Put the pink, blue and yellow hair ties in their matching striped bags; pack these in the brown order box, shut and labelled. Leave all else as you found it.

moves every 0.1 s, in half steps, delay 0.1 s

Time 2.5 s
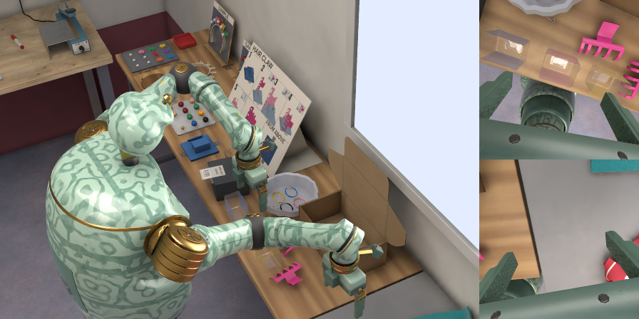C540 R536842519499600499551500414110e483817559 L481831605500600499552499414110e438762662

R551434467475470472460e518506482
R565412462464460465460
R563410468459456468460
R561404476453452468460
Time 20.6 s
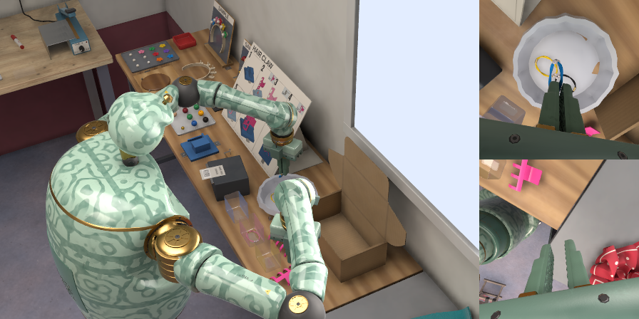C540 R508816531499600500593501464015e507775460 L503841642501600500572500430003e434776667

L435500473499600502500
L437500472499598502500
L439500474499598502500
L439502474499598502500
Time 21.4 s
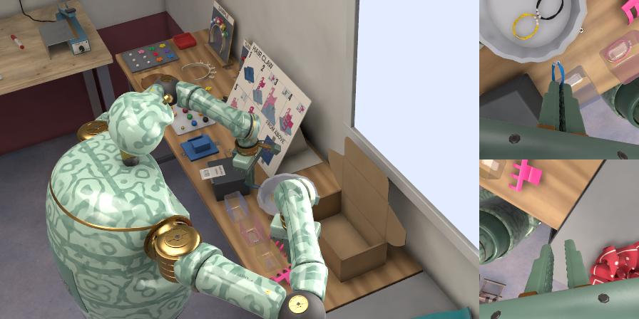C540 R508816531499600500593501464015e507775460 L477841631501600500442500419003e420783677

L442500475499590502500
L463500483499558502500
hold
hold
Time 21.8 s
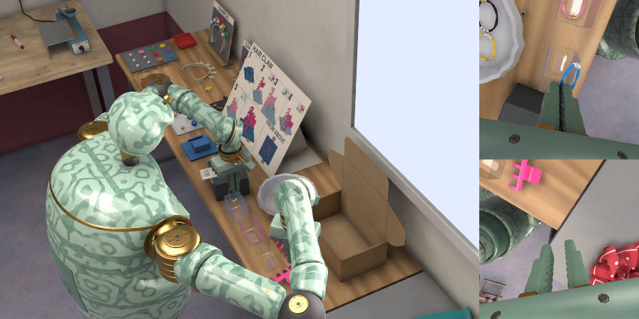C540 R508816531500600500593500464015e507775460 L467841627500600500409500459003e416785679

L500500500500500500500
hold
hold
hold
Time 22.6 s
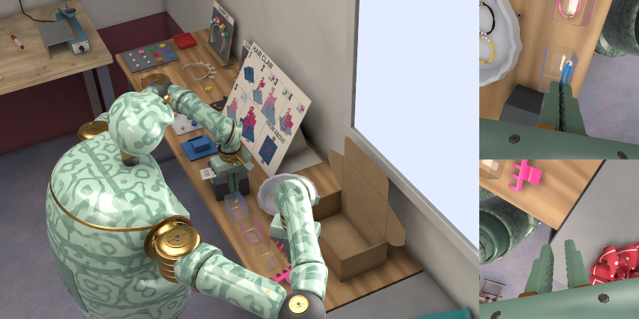C540 R508816531500600500593500464015e507775460 L468841627500600500409500459003e416785679

hold
hold
L500524500
L502552501
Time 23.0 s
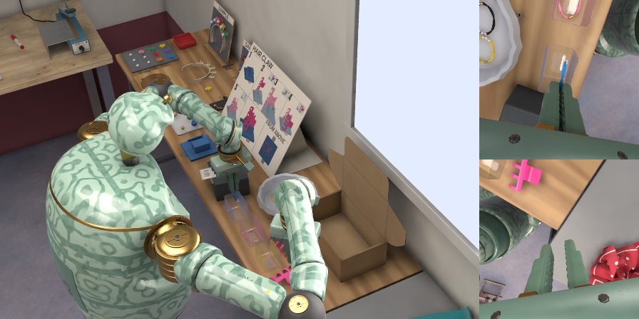C540 R508816531500600500593500464015e507775460 L468842627500600500409500459003e416786678

L502564501
L501560502
L500556500501502498500
L500550500
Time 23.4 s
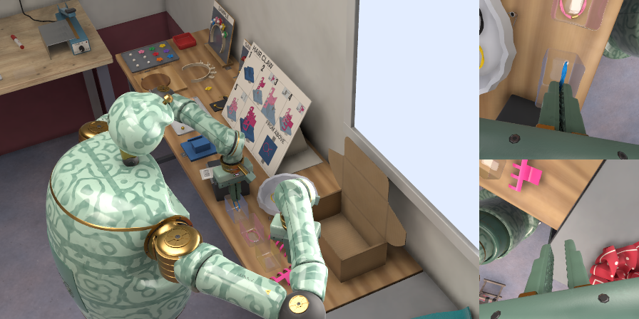C540 R508816531500600500593500464015e507775460 L468854627500600500409500459003e416795677

L498532499
L498510499498500499510
L500498500500500500509
L500496500500500500500
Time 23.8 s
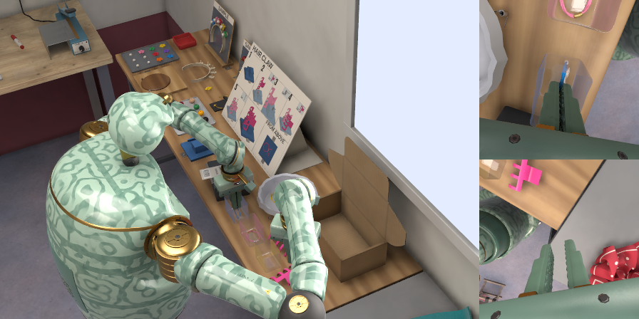C540 R508816531500600500593500464015e507775460 L468860627500600499409500459013e415797677

hold
hold
hold
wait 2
L500456500
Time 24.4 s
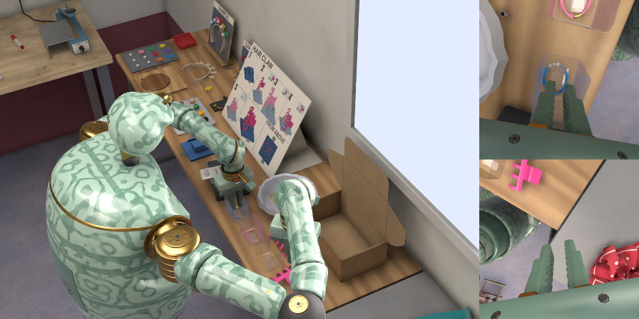C540 R508816531500600500593500464015e507775460 L468860627500600500409500459012e415797677

L504416501
L518412509
L538438519500498500504
L564472532
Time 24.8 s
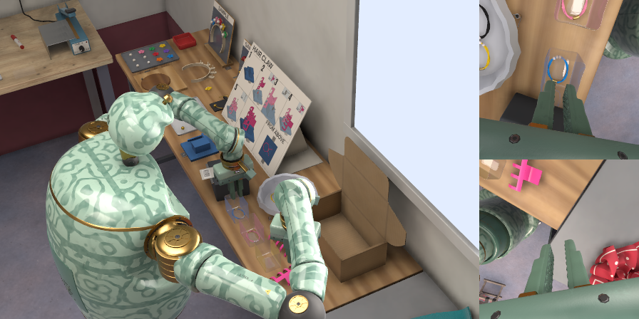C540 R508816531500600500593500464015e507775460 L471846629501600500409500459012e417787678

L584496542e536508477
L594510549500498500500e544518469
L595518547502498501500
L573536537
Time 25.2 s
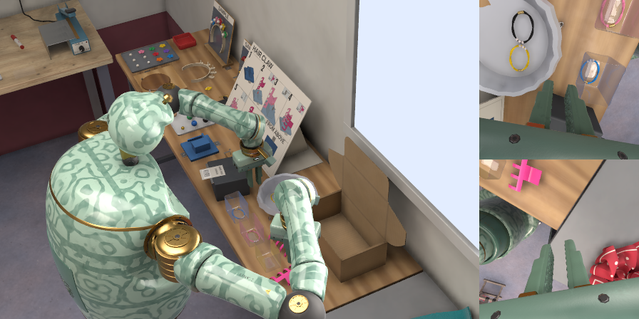C540 R508816531500600500593500464015e507774460 L488845638500600499409499458016e426789672

L547550524
L521538512
hold
L500502500501498498500
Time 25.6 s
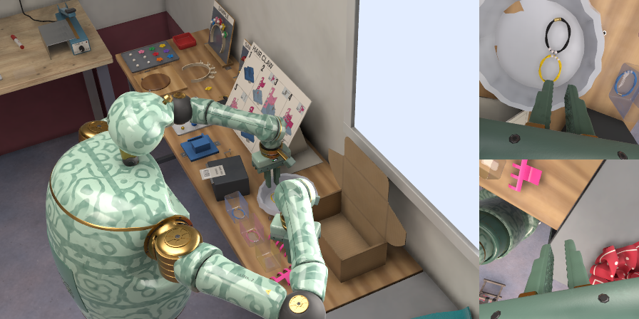C540 R508816531500600500593500464015e507774460 L497852642499600500409499458016e430794668

hold
hold
L496524501500504500500
L491550502501506498500
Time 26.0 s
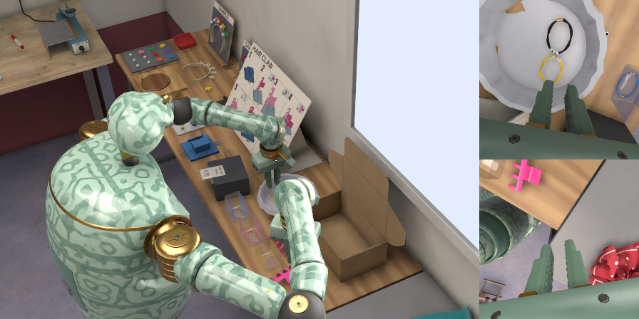C540 R508816531500600500593500464015e507774460 L497853642500600500410500457016e429795668

L491562502501506498500
L496558501
L498546499
L499534498500500500497
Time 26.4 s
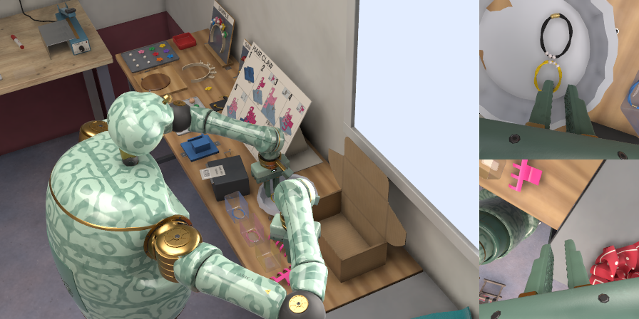C540 R508816531500600500593500464015e507775460 L496865642500600500408500460016e428802666

L500518500
L500508500500500500497
hold
L498502499500500500497
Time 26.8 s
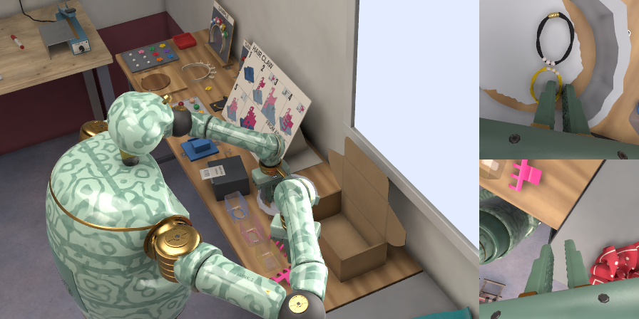C540 R508816531500600500593500464015e507774460 L496869642500600500408500460010e428803666

hold
L498502499500500500497
hold
hold
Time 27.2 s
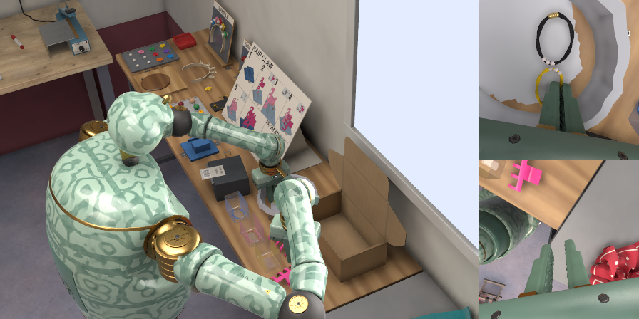C540 R508816531500600500593500464015e507774460 L496869642501600500408501460003e428803666

L500456500
L501412498
L500392494500500500506
L496402484
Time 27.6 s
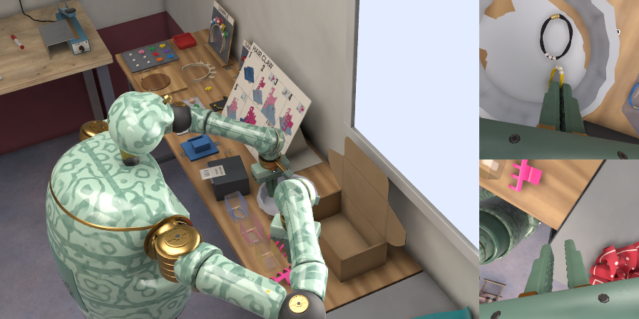C540 R509816531500600500593500464015e507774460 L496858642501600500408501460002e428796669

L495420467500500500506
L494440446
L493462423
L491478406499498502500
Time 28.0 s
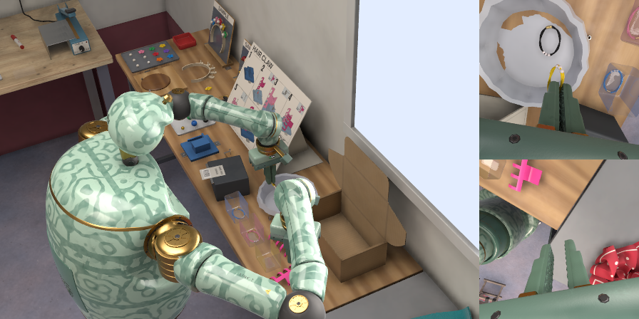C540 R508816531500600500593500464015e507774460 L495843634501600500408501460003e432787668

L490492395
L491498392500498500500
L492500390
L492500390498498499500
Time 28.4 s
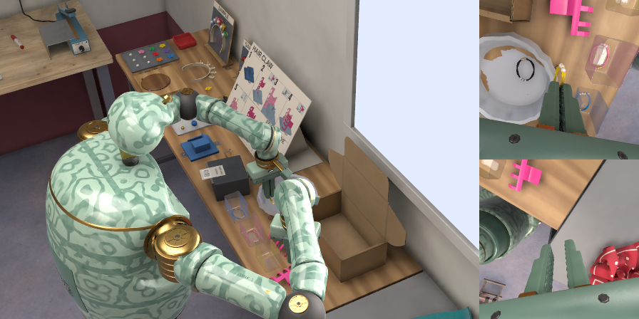C540 R508816531500600500593500464015e507774460 L493841612500600501409501459003e441785659

L490500389498498499500
L490500389
L489498391500498500500
L491498398
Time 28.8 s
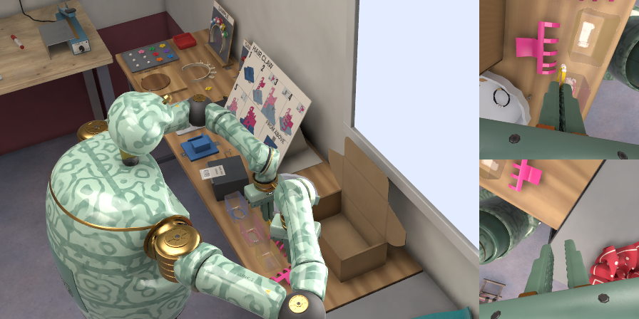C540 R508816531500600500593500464015e507774460 L491841589500600500409500458003e450783646

L494498434
L497500474
Le500508500
hold
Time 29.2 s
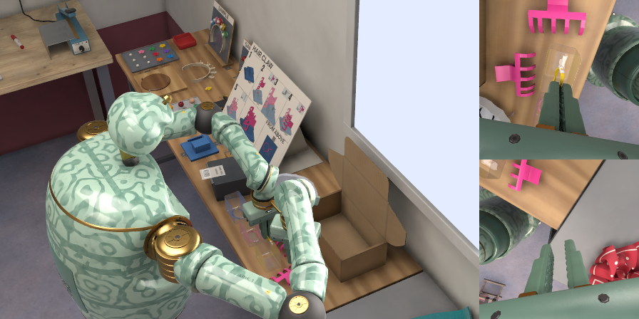C540 R508816531500600500593500464015e507775460 L490842578500600500409500457003e453783640

hold
hold
hold
L500524500
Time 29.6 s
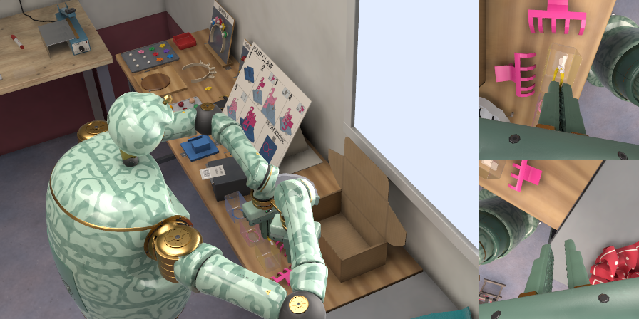C540 R508816531500600500593500464015e507775460 L490842578500600500409500457003e453784640

L501550498500502500500
L499562496500504500500
L499560496
L501556498
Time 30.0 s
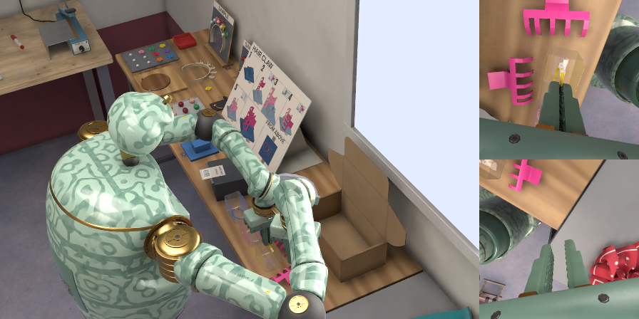C540 R509817531500600500593500464015e507775460 L490851577500600500409500459003e452791638

L500548500
L498530499
L498510499500500500510
L498498499500500500509
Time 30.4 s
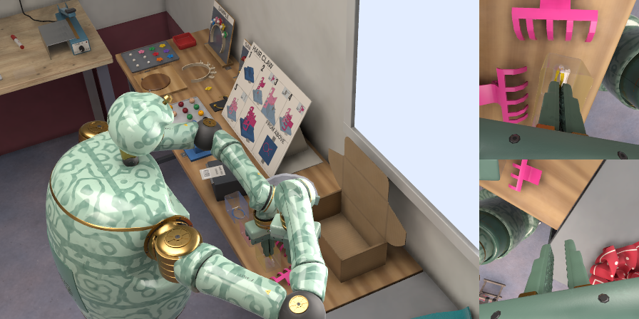C540 R508816531500600500593500464015e507775460 L491860577500600500409500459005e451796637

L500496500
hold
hold
hold
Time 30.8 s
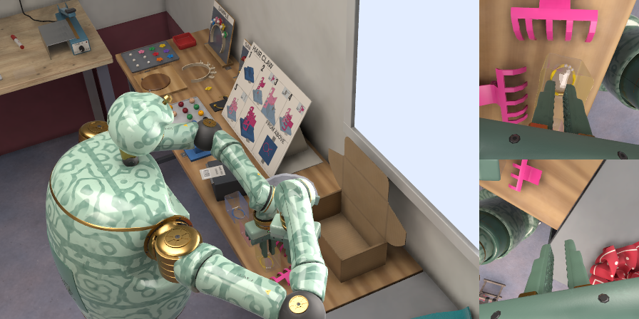C540 R508816531500600500593500464015e507775460 L491859577500600500409500459012e451796638

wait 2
L498452499
R496502505501496498503 L498408501
R480514536501482498500 L497392512e502432523
R460530570500464500500 L490406526500498500508
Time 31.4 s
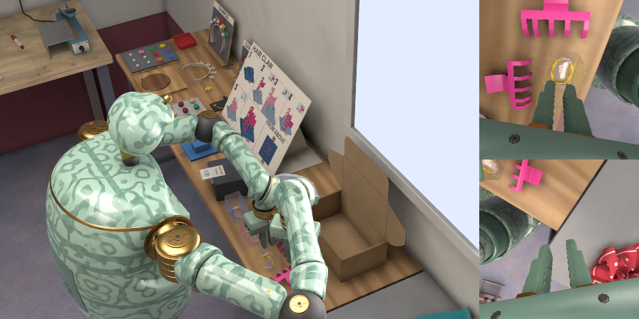C540 R507818533500600500595500468018e509775463 L490845578500600500409500459012e452786640

R452540590498454499500 L483426551500488500500
R449542592500452500500 L477446575500478500500
R450540590500452500500 L470458591500474500500
R450538590502454501500 L465468602499474502500
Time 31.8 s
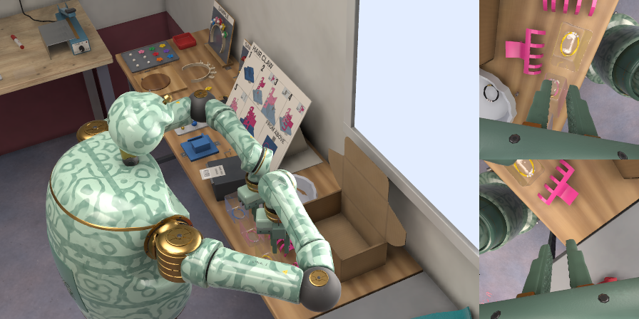C540 R497826552500600499600500502018e519781484 L486833592501600500415501448020e446776653

R449538592502454501500 L463472608499474502500
R452542590502454501500e506550612 L465474609499472502500e428484579
R457550577500460500500e496558596 L466472607500472500500
R466554563501468498500e488560573 L463474608499472502500
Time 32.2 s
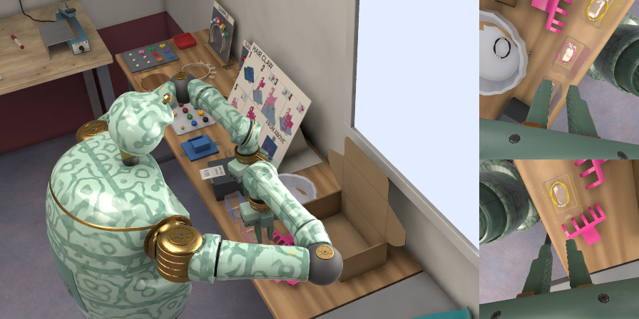C540 R488836570500600499594500533018e520790507 L479827614501600499426500433020e432772669

R480536536502480499500 L463472608501472502500
R490514512 L463474608502472501500
L464474604500474500500
L466474607499474502500
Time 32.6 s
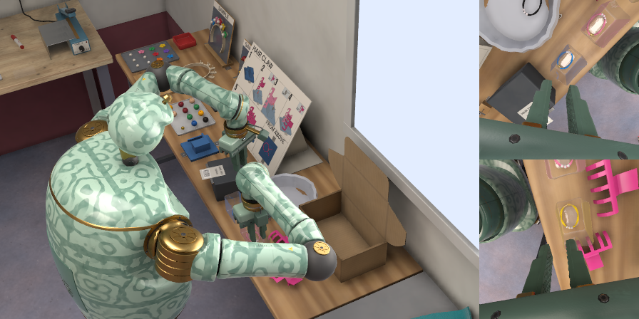C540 R485840574500600500591500541018e519795512 L472822636501600499440500420020e414769680

L466474607501474502500
L466474607502472501500
L464472606500472500500
L466474598500476500500
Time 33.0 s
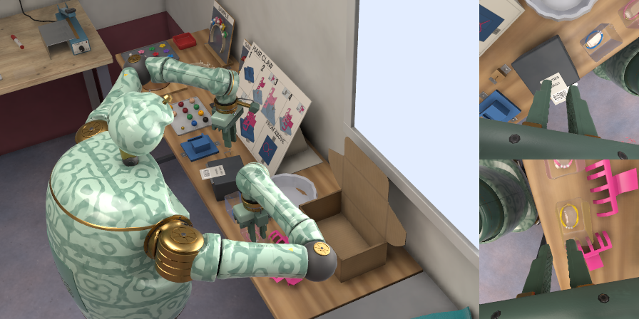C540 R485840575501600500591499541018e519795512 L465816658501600499457500410020e397767685

L478484562502484501500
R500500500 L493494523
hold
L501500498
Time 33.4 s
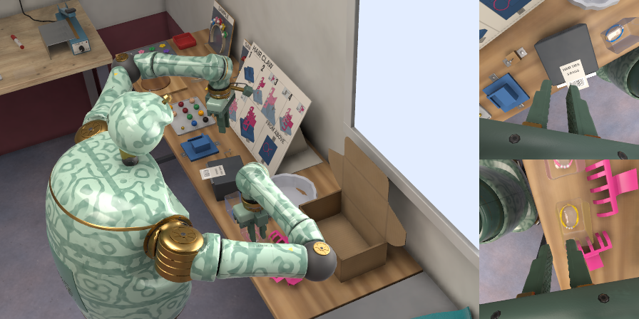C540 R485840575501600500591499541018e519795512 L463814666501600500464500407020e393766686

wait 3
R500498500
L498500499
hold
hold
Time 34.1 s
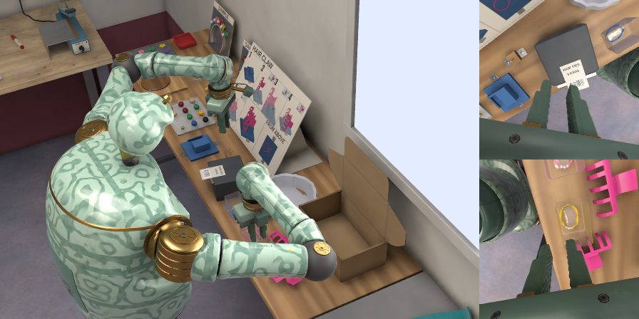C540 R485840575501600500591499541018e519795512 L462814666501600500464500407020e392766686

hold
R500522500
R499544502499502502500
R497556503
R499552504
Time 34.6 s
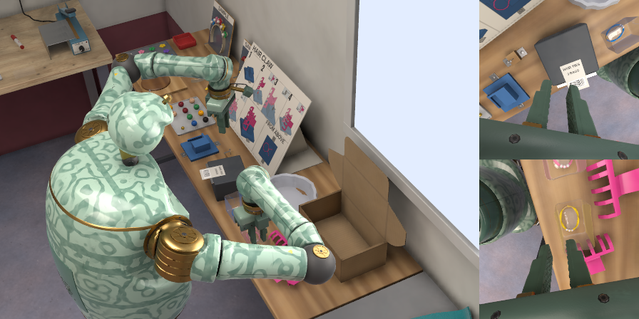C540 R485846575500600500592500540018e517801512 L462814666501600500464500407020e392766686

R499550502
R501546498500500500497
R499532498
R498514499502502499497
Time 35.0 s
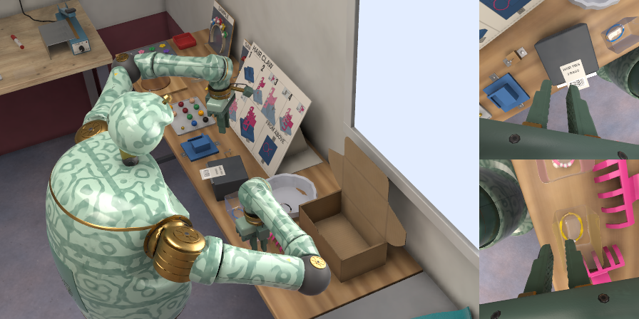C540 R485856575499600499592501540015e515808510 L462814666501600500464500407020e392766686

hold
R500500500500500500497
hold
R500500500500500500497
